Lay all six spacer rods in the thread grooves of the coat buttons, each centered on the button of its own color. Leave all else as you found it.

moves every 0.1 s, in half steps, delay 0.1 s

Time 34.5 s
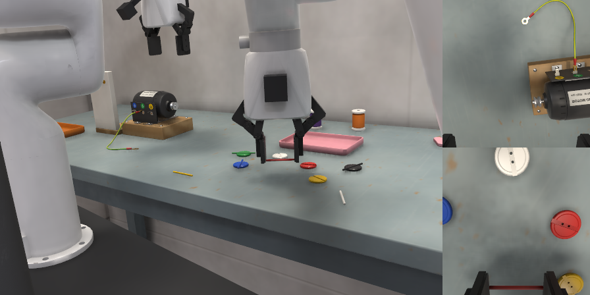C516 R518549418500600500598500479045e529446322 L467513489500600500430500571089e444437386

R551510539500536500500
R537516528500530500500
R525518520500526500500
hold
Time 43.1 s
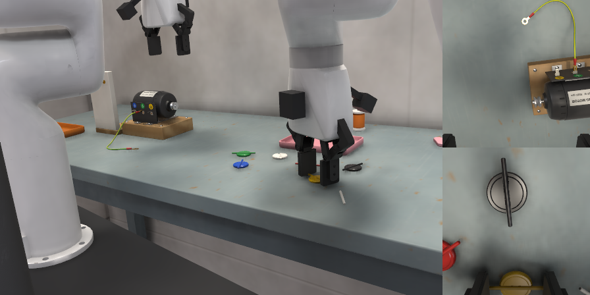C516 R529556409500600500545500411045e529443316 L467513489500600500430500571089e444437386

hold
hold
R500500500500500500510
R500500500500500500505
hold
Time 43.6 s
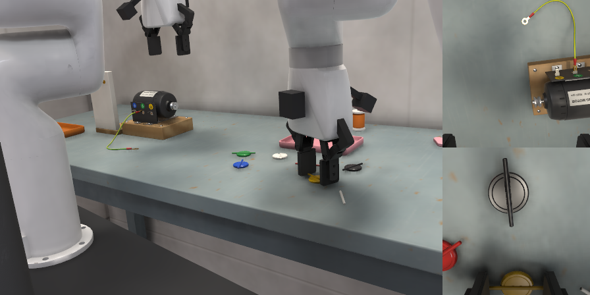C516 R529556409500600500545500411050e529443316 L467513489500600500430500571089e444437386

hold
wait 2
R500490500
R501482498
R501476494500510500500
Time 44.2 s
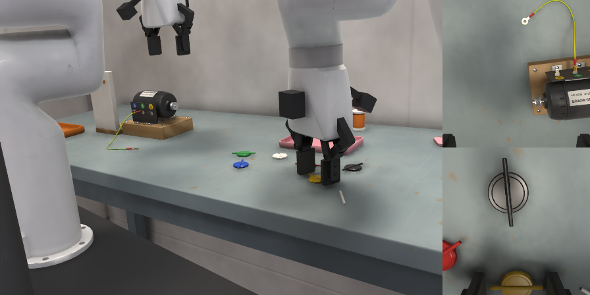C516 R529555409500600500545500411050e529443316 L467513489500600500430500571089e444437386

R502482485500520500500
R506486471500532500500
R510486461500538500500
R515490450498540499500
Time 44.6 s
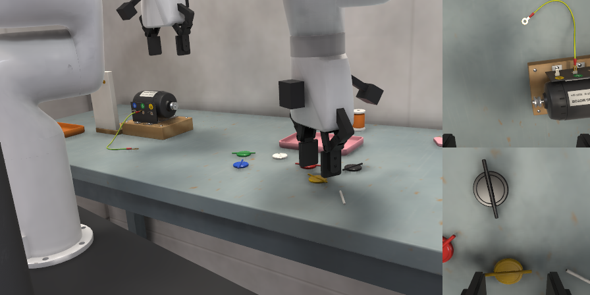C516 R529551406500600501534501406050e530441312 L467513489500600500430500571089e444437386

R511496445498540499500
R512504446500540500500
R511510453500540500500
R508514465500534500500
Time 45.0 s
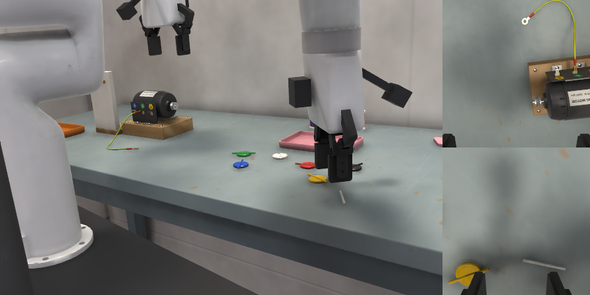C516 R532550396500600500507500400050e534437304 L467513489500600500430500571089e444437386

R505514477500528500500
R503510488500516500500
hold
hold
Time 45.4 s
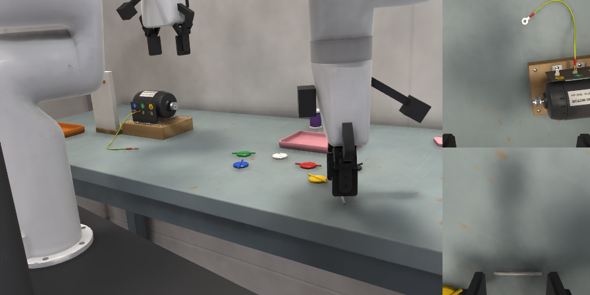C516 R533553390500600500487500401050e536436301 L467513489500600500430500571089e444437386

hold
R500508500
R503516499
R501518498
R500514500
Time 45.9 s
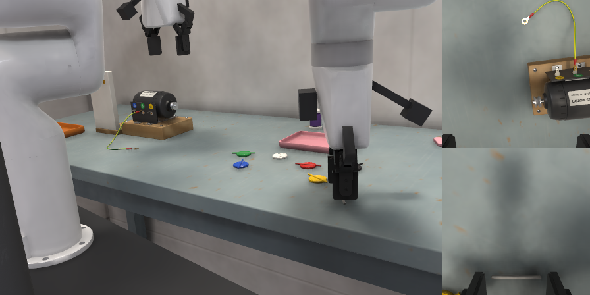C516 R533554390500600500487500401050e536436301 L467513489500600500430500571089e444437386

R498510499
R500508500
R502504501
hold
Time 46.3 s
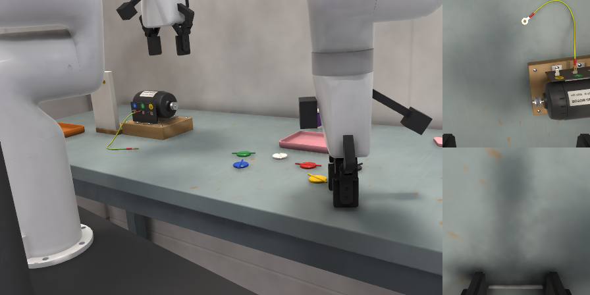C516 R534556390500600500487500401050e535437303 L467513489500600500430500571089e444437386

hold
R500500500500500500494
hold
hold
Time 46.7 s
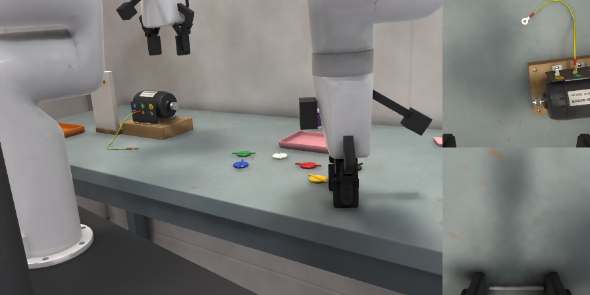C516 R534557390500600500487500401050e535437303 L467513489500600500430500571089e444437386

hold
R500502500500500500497
hold
R500502500500500500496
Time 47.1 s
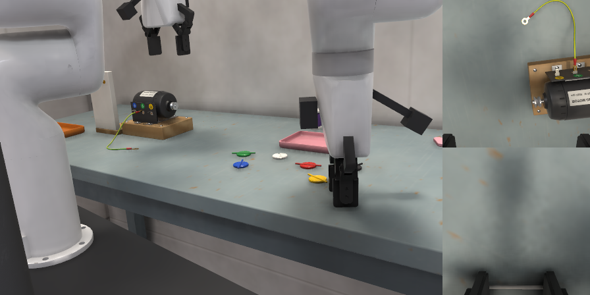C516 R534556390500600500487500401045e535437303 L467513489500600500430500571089e444437386

R500502500500500500508
hold
hold
hold
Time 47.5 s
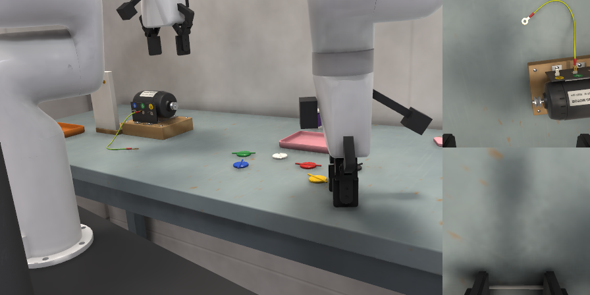C516 R534556390500600500487500401045e535437303 L467513489500600500430500571089e444437386

hold
R500490500
R499480502
R494472517500498500500
R489474536498496499500
R481478564498494499500
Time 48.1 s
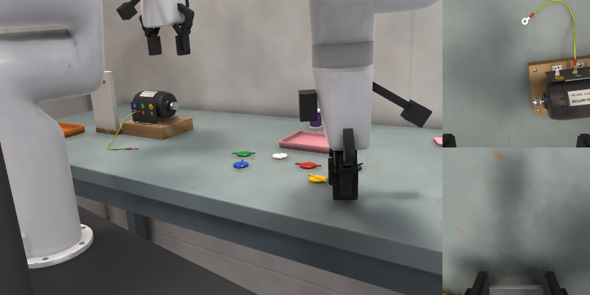C516 R533553392500600500488500401045e535437303 L467513489500600500430500571089e444437386

R475480586500492500500
R469484603500492500500e454536570
R466488611500490500500e452546576
R467496614500490500500
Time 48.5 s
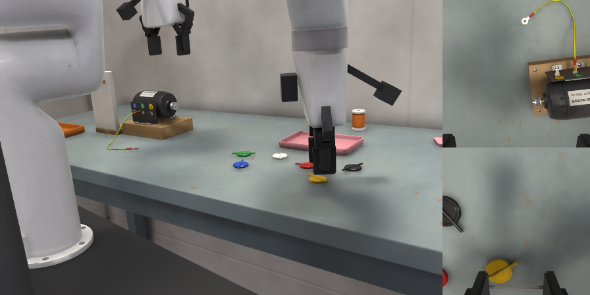C516 R528549410500600500493500400045e527443316 L467513489500600500430500571089e445437386

R468500615502492501500
R470508609502492501500
R470512601502492501500
R476518579502492501500
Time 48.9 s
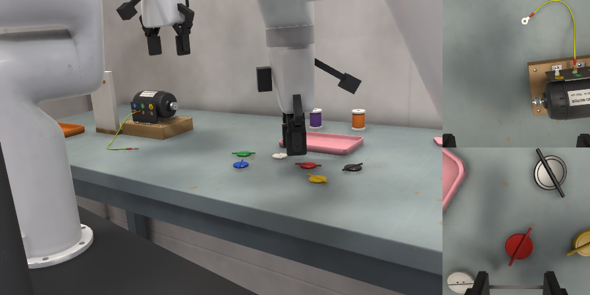C516 R522549429501600499498499400045e523453328 L467513489500600500430500571089e445437386

R484518556502494501500
R494512529502496501500
hold
hold
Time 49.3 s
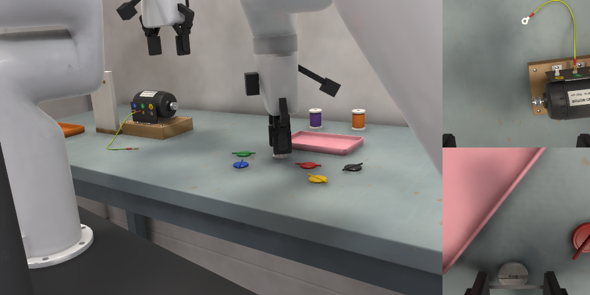C516 R519553441500600499503499400045e522463338 L467513489500600500430500571089e445437386

hold
hold
R500508500
R498516499
R498520499
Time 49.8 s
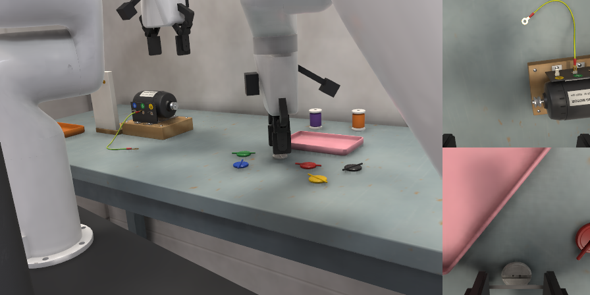C516 R519553441500600500503500400045e522463338 L467513489500600500430500571089e444437386

R498514499
hold
R500502500
hold
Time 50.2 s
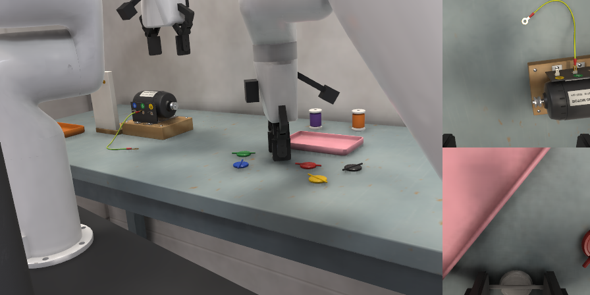C516 R518556441500600500503500400045e522464339 L467513489500600500430500571089e444437386

hold
R500500500500500500510
R500500500500500500505
hold
hold
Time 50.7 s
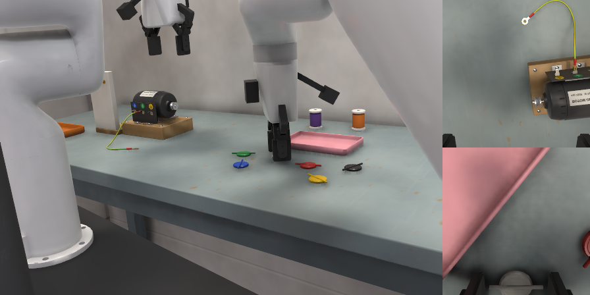C516 R518556441500600500503500400050e522464339 L467513489500600500430500571089e444437386

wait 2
R500490500
R500478500
R502460501
R505448496
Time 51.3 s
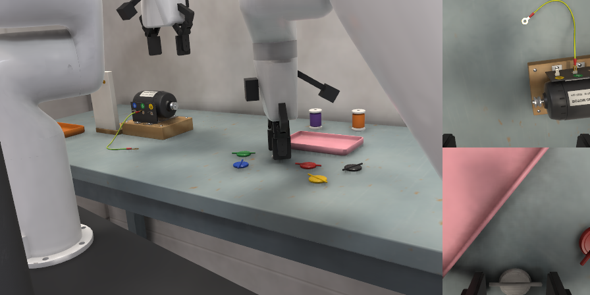C516 R518553441500600500503500400050e522463338 L467513489500600500430500571089e444437386

R513426482
R523406467
R534400453
R541414443
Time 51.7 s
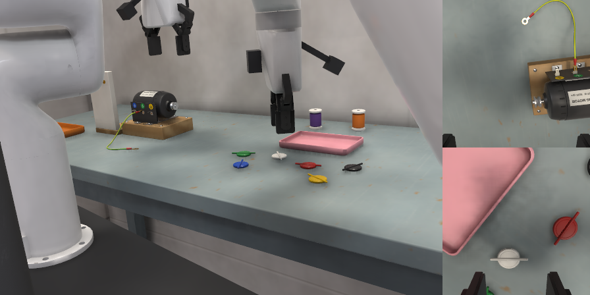C516 R521537437500600501503501400050e525454330 L467513489500600500430500571089e444437386

R539436444
R531452458
R515478476
R506492490
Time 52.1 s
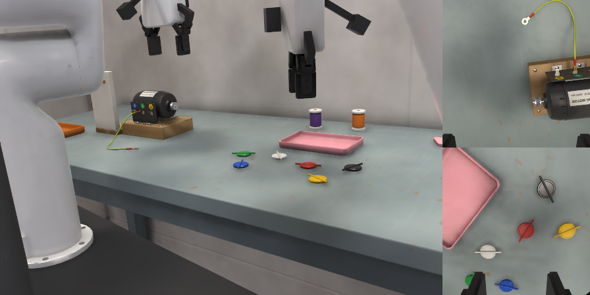C516 R528526428500600501503501400050e528447322 L467513489500600500430500571089e444437386

hold
hold
hold
hold
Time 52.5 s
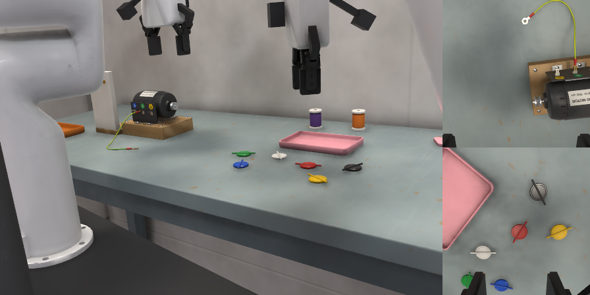C516 R529525427500600500503500400050e528446321 L467513489500600500430500571089e444437386

hold
hold
hold
hold
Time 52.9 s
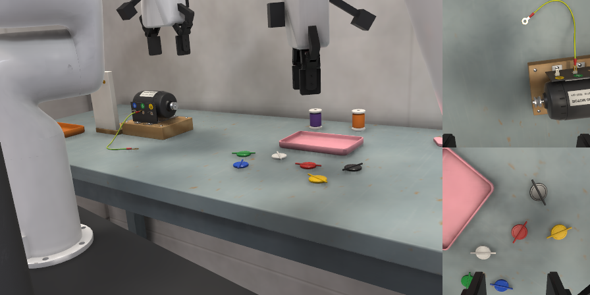C516 R529525427500600500503500400050e528446321 L467513489500600500430500571089e444437386

hold
hold
hold
hold
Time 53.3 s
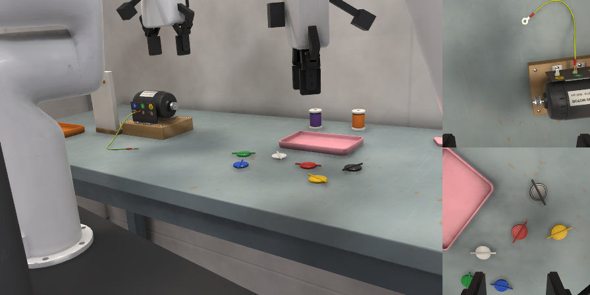C516 R529525427500600500503500400050e528446321 L467513489500600500430500571089e444437386

done
